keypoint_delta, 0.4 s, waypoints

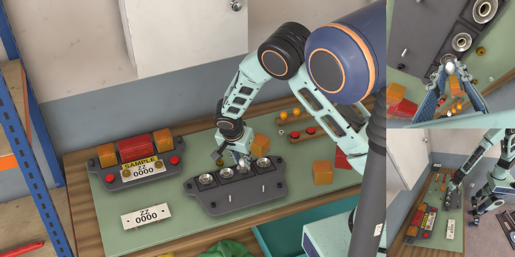R 65 1095 1133, 15 93 34, -89 -2 46, 23. Base. Camera 1187, -5 64 76, 100 8 0

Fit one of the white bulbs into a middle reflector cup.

R500520500493499504507499496 B500500500
